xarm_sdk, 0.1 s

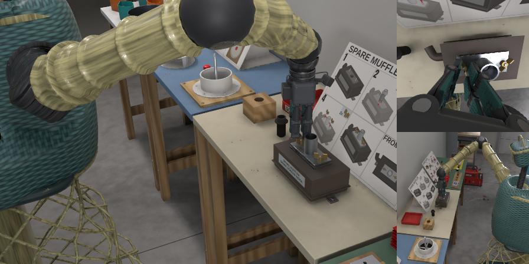R 667 -330 130, 0 0 -100, -38 -93 0, 17. Base. Camera 44 -1318 812, 28 82 -50, 93 -37 -7
arm.set_servo_cartesian([666.7, -329.6, 130.3, 179.9, 0.0, -22.1])
arm.set_gripper_position(129)
base.move(0.0, 0.0, 0.0)

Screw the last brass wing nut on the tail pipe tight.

arm.set_servo_cartesian([665.2, -332.4, 123.3, 180.1, -0.1, -1.6])
